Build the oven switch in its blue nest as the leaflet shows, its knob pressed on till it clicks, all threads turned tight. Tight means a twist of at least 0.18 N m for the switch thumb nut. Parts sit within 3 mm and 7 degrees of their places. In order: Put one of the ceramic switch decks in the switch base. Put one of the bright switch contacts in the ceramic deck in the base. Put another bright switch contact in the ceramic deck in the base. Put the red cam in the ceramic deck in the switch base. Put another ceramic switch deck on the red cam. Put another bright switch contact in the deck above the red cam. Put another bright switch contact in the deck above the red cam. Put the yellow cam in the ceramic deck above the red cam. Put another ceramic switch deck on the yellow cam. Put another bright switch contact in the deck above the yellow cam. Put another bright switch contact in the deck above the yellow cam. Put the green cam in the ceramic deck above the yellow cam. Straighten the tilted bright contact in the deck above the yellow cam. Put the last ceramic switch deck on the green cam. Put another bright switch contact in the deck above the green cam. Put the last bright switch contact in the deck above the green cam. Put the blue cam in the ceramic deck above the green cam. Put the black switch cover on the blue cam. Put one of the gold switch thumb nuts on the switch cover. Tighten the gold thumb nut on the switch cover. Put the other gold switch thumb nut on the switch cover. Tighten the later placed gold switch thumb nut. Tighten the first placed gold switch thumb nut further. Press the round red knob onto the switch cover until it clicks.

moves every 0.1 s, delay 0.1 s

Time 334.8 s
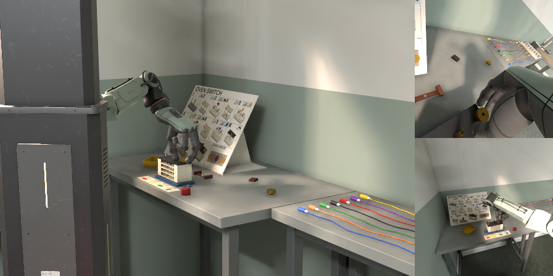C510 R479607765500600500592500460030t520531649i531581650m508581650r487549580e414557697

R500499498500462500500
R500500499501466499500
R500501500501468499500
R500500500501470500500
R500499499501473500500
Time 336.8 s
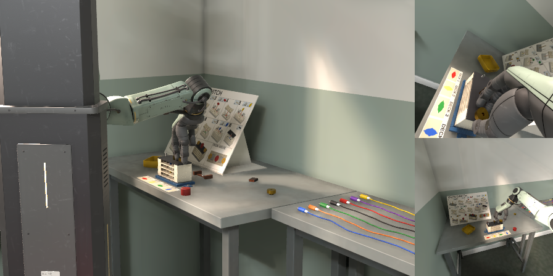C510 R479607765501600500463500593023t520535649i531578650m508577650r487549580e419557693

R501500501499457501500i500496500m500500499
R500500500499476501500t500503499i499500500m500499499
R499499499499501500500t500507499i499499499m500498499r500500497
R498499499499526500500t500506499r500500496
R499500499500542500500t500504500m500498500
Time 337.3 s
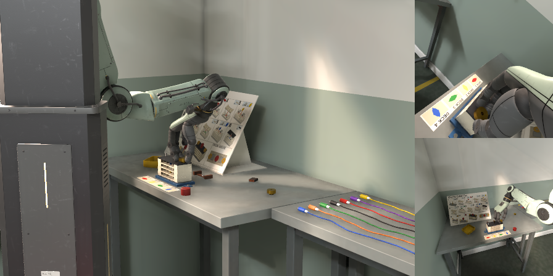C510 R479607765500600499431500572020t519536649i530576650m508575649r487549578e432554702

R499500499501546500500t502504499i500499500r500500497
R499500500500544500500t502505499m500497499r500501497
R499500500500542500500r500501497
R499500500501537499500r500501498
R499499500501533499500t502505499r500500498
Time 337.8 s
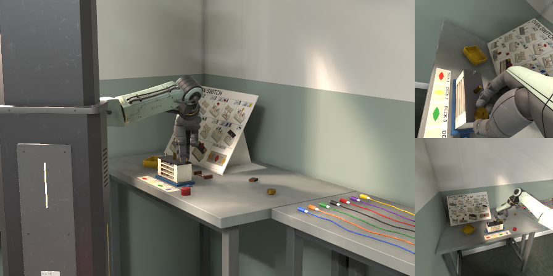C510 R479607765499600499504501600020t518537649i531576650m508575650r487550573e413558690

R499499500500531499500
R499500500500530499500
R499499501501528499500
R499499501501526499500
R499500501500526499500
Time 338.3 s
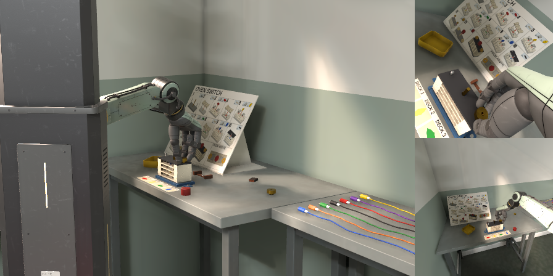C510 R479607765499600500556500583020t519537649i531576650m508575650r487550571e402557681

R500499501500526499500
R500499501500526500500
R499499501500526500500
R499499501500525499500
R500499501500525499500
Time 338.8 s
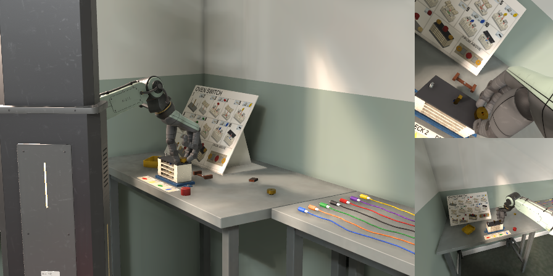C510 R479607765499600500588501547020t519537649i531576650m508575650r487550571e402557678

R500500501500528500500t503505499i500498499r500501500
R500500501500531500500
R500499502500532499500
R500500502500534500500
R500500502500538500500
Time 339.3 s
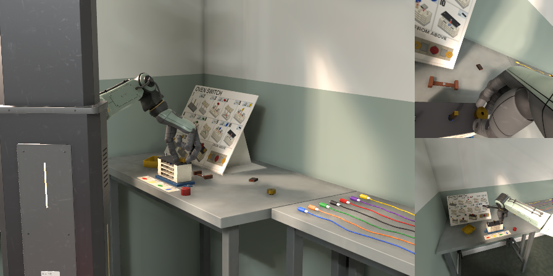C510 R478607765500600501600500494019t520537649i531576649m508575650r487550571e408558684

R500500502499542500500
R500499502499534500500t501502500i500499500m500498500
R501499501499517500500t500499500i500499500m500499500
Ri500501500m500501500
Rt500499500
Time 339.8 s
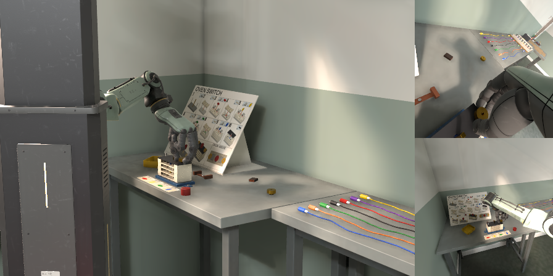C510 R479607765500600500583500444021t519536649i531576650m508575650r487550571e415557700

Rt500499500i500502500m500501500
R500500501t500499500i500502500m500502500
Rt500498500i500502500
Ri500501500
Ri500499500
Rm500502500r500499502
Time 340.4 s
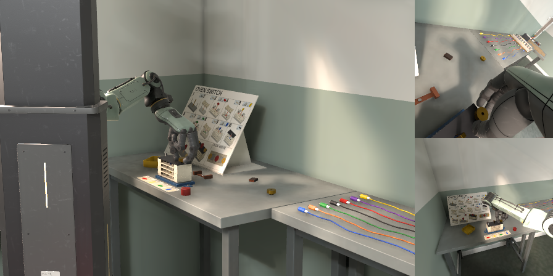C510 R479607765500600500583500444026t519533649i531579650m508578650r487550571e415557701

Ri499500500r500498505
Rt500499500r500499506
Rr500499505
Rr500500503
Rr500500502
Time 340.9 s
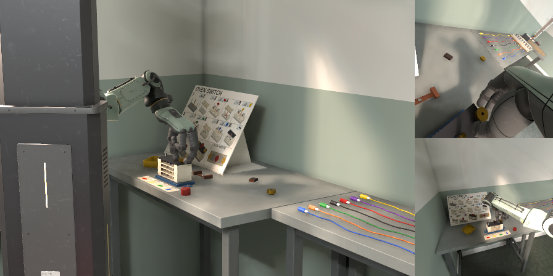C510 R479607765500600500583500444028t519533649i530579650m508580650r487549578e415557701

R500500500500490500500t500498500i500502501m500502500
R500500500500472500500
R499500499501461500500t500499500m500501500
R499500498501461500500
R499500498500464499500i500499499
